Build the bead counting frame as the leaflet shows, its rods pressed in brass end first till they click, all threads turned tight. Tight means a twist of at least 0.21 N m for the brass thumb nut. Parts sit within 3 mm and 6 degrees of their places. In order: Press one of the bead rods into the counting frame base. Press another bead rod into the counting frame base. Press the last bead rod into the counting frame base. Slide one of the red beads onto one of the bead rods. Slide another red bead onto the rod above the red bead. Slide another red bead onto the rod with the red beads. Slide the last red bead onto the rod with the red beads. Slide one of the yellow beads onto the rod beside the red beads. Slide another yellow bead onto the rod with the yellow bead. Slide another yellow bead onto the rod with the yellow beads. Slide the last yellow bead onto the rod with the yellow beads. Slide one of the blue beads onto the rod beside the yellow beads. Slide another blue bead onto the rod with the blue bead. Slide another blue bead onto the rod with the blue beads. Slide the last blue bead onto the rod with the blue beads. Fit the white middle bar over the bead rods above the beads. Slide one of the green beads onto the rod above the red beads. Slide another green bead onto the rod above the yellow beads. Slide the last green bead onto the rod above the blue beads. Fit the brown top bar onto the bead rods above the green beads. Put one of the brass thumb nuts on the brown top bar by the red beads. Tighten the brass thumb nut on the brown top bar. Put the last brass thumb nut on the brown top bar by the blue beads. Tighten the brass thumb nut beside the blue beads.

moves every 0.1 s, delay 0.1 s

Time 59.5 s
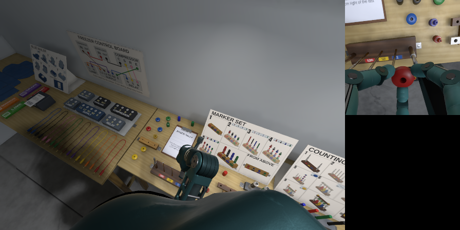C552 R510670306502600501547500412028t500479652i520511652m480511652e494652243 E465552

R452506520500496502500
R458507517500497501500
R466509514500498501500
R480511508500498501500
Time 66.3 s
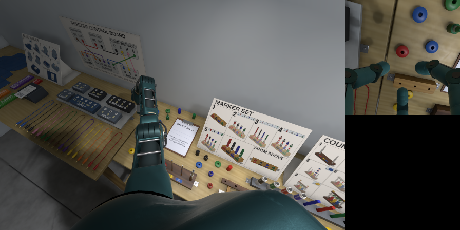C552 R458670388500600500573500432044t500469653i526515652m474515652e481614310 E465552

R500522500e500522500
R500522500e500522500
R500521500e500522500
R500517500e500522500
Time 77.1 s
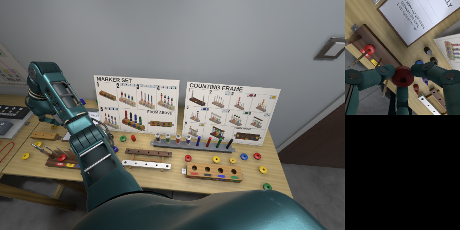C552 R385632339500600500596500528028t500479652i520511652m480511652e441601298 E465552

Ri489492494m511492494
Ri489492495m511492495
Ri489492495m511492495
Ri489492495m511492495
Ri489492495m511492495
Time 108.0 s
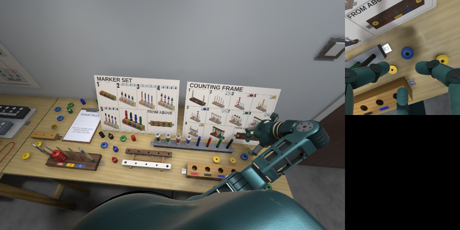C552 R590653320497600506545507411045t500469652i527515652m474515653e547624270 E465552

R533526470496504497500
R522526478
R511521488499501499500
R504514495499501499500
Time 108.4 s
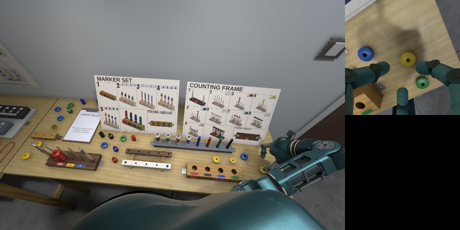C552 R604664306499600501540501408045t500469652i527515652m474515653e552621265 E465552

R501507499
hold
hold
R500500500
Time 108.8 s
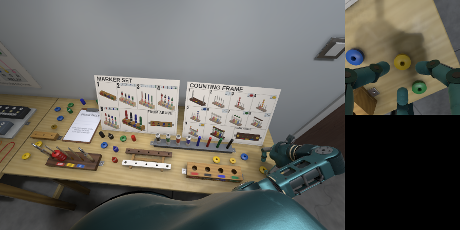C552 R606668305500600500539500408045t500469652i527515652m474515653e553622264 E465552

R500501500
R500507500
R500514500
R500522500
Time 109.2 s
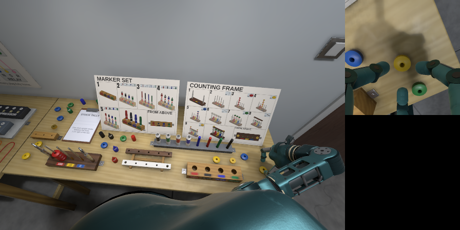C552 R606670305500600500539500408045t500469652i527515652m474515653e552622264 E465552

R500526500
R499522500
R499514500t500503500i498499500m503498500
R500506500t500508500i493496500m508496500
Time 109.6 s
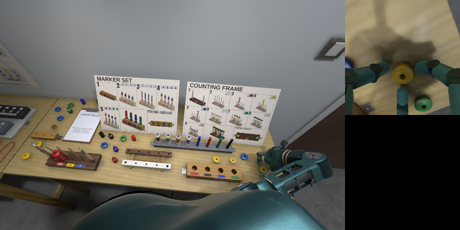C552 R605680305500600500539500408044t500470652i527515652m474515653e552623264 E465552

R500502500t500512500i490494500m510494500
Rt500502499i498499499m503498499
Rt500504498i494497497m507496497
Rt500508496i490494495m511494494
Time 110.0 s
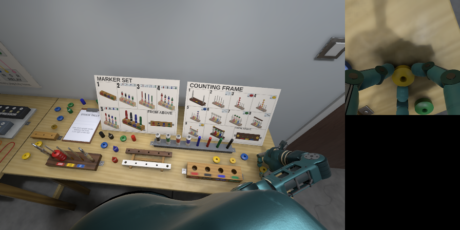C552 R606681305500600500539500408031t500476652i521512652m480512653e552623264 E465552

Rt500510496i488493495m512493494
R500498500
R500491500i490494496
R499482500
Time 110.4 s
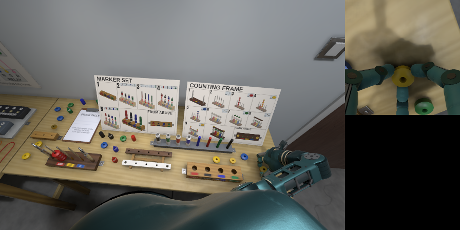C552 R606679305500600500539500408028t500478652i520511651m481511652e552623264 E465552

R496469503501500500500
R490458507502500500500
R476456516505498501500
R461460524507497502500
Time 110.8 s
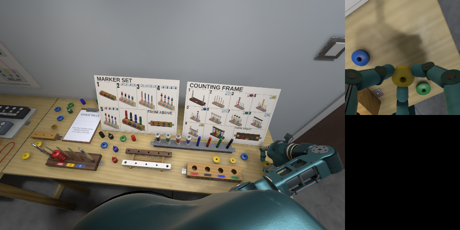C552 R603665308501600503540502408028t500478652i520512652m481511652e551623264 E465552

R450467528508495502500
R444474527508494501500
R441480526508493501500
R440483524507493502500
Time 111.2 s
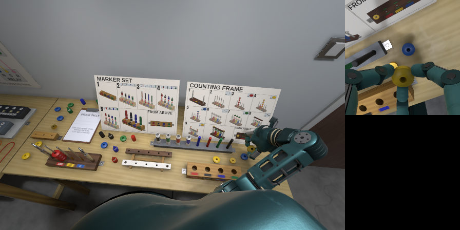C552 R581652319499599515546513412028t500478652i520511652m481511652e542630267 E465552

R438487522506492502500
R436491521506491502500
R435494519504490502500
R435497517503489501500
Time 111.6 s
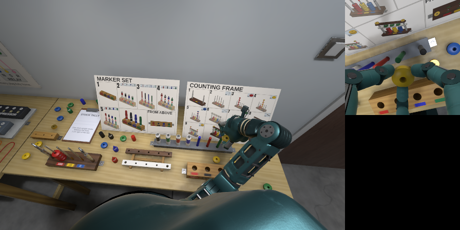C552 R554647329495597523556521420028t500478652i520511652m481511652e530637269 E465552

R435499514502488501500
R434501511501487501500
R434502509500486501500
R434502507500486500500
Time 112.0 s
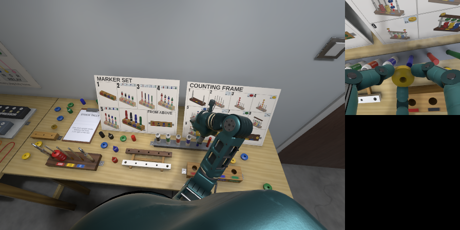C552 R525646335491597524570523432028t500478652i520511652m481511652e517641272 E465552

R434501505499486500500
R433500504499485500500
R434498503499485500500
R434496503499485500500
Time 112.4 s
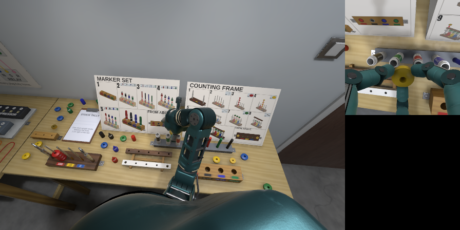C552 R496647337487597520583521449028t500478652i520511652m481511652e506643274 E465552

R434495502499484500500i490493495m510493495
R434494501499484500500
R434493499499484499500
R434492498499483499500
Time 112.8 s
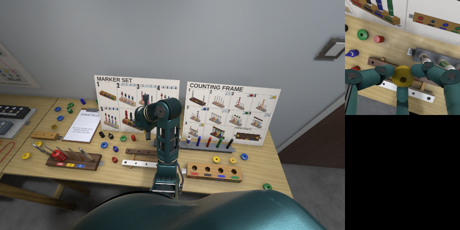C552 R468644337485598514593519469028t500478652i520511651m481511652e494642279 E465552

R434492497499483499500i490493495m510493495
R434491496499483498500i490493495m510493495
R434489494499483498500i490493496m510493496
R435489493499483498500i490493496m510493496
